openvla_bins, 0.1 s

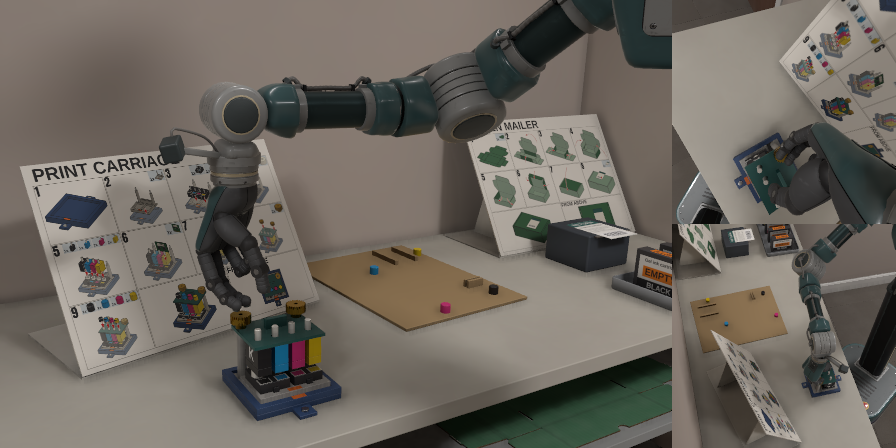R -108 84 869, 49 87 -12, -67 45 59, 32, tips 15 23 124, 24 70 125, 6 70 125, -10 40 66, -21 39 59. Base. Camera 445, 1 -97 -26

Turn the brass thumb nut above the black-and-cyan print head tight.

128 127 130 129 88 117 85 128 128 128 128 128 128 128 128 128 128 128 128 128 128 128 128 128 128
